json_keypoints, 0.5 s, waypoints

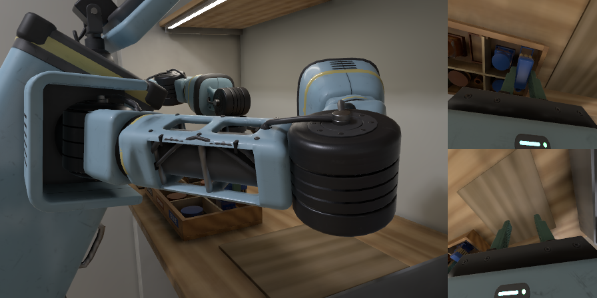R 441 -342 140, 0 0 -100, -36 -93 0, 48. L 420 -60 100, -1 1 -100, -12 -99 -1, 26. Base. Camera -32 -761 358, 51 84 -19, 85 -53 -4
{"right": {"points": [440.8, -341.5, 260.1, 453.3, -309.8, 140.1, 428.9, -373.4, 140.0]}, "left": {"points": [420.8, -61.4, 219.7, 417.0, -83.2, 99.6, 422.4, -37.7, 99.9]}, "base": [0.0, 0.0, 0.000]}

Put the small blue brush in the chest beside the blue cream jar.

{"right": {"points": [440.5, -341.4, 260.0, 453.0, -309.6, 140.0, 428.6, -373.3, 140.0]}, "left": {"points": [420.3, -65.7, 210.4, 417.3, -82.8, 90.4, 421.4, -47.8, 90.5]}, "base": [0.0, 0.2, 0.000]}
